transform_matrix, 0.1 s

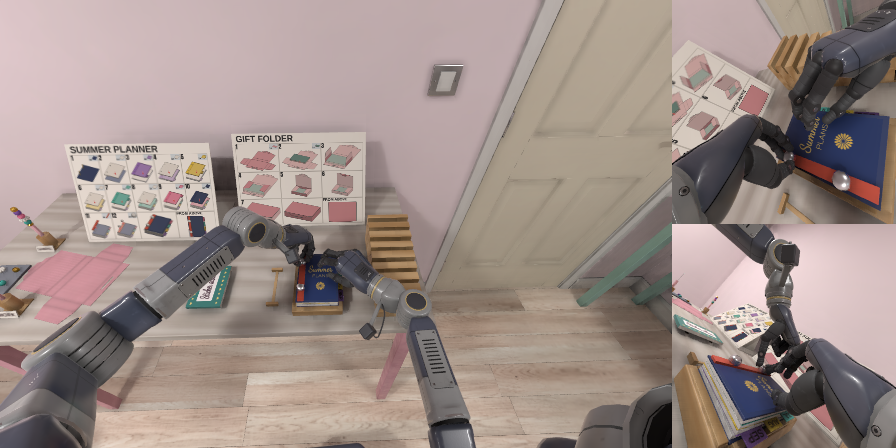R 538 -19 77, 55 55 -64, 45 45 77, 24, tips 15 28 124, 24 66 126, 6 66 125, -10 40 66, -21 39 60. L 579 52 70, 0 0 -100, -70 71 0, 8, tips 15 -36 123, 25 -60 125, 5 -58 124, -10 -43 55, -22 -42 51. Base. Camera 113 -5 663, 71 -6 -70, -8 -100 0
right matrix: -0.709 0.447 0.546 0.538 0.705 0.453 0.546 -0.019 -0.004 0.772 -0.636 0.077; gripper: 0.024; thumb: 0.015 0.028 0.124; index: 0.024 0.066 0.126; middle: 0.006 0.066 0.125; ring: -0.010 0.040 0.066; little: -0.021 0.039 0.060
left matrix: -0.714 -0.700 0.005 0.579 -0.700 0.714 0.004 0.052 -0.006 -0.001 -1.000 0.070; gripper: 0.008; thumb: 0.015 -0.036 0.123; index: 0.025 -0.060 0.125; middle: 0.005 -0.058 0.124; ring: -0.010 -0.043 0.055; little: -0.022 -0.042 0.051
base: 0.000 0.000 0.000

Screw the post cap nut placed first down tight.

right matrix: -0.709 0.451 0.542 0.538 0.705 0.455 0.543 -0.019 -0.002 0.768 -0.641 0.072; gripper: 0.035; thumb: 0.015 0.017 0.126; index: 0.024 0.066 0.125; ring: -0.010 0.040 0.065
left matrix: -0.718 -0.696 0.002 0.578 -0.696 0.718 0.002 0.049 -0.002 0.000 -1.000 0.068; gripper: 0.000; thumb: 0.007 -0.054 0.116; index: 0.022 -0.048 0.120; middle: 0.006 -0.051 0.121; ring: -0.010 -0.043 0.056; little: -0.021 -0.041 0.051
